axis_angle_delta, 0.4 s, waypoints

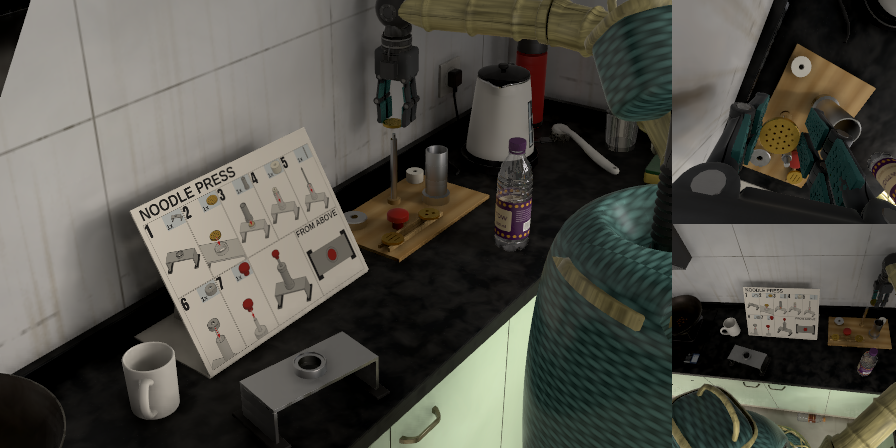R 940 -314 993, 0 0 -100, -91 -41 0, 43. Base. Camera -529 912 1770, 71 -51 -48, -60 -80 -3

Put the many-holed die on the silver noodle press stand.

position: -5.1 6.1 4.9; rotation: -0.01 0.03 1.00 13.3; gripper: 3.3
base: 0.0 0.0 0.0
